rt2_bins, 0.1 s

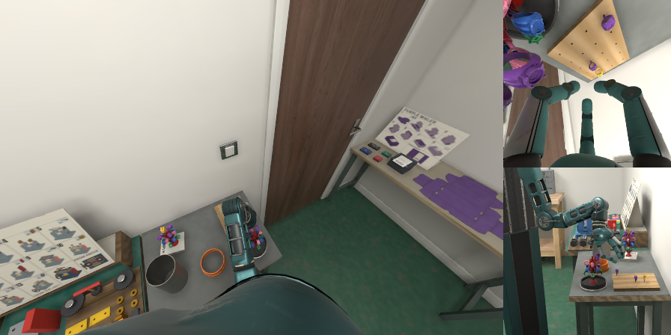R 461 203 138, 49 33 -81, 22 85 48, 27, tips 0 -22 153, 19 11 152, -19 11 152. Base. Head 20 47. Camera 105 27 880, 64 23 -73, 34 -94 0

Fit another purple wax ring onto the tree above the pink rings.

0 132 130 126 142 129 107 208 128 128 128 128 128 128 128 128 128 128 128 128 128 128
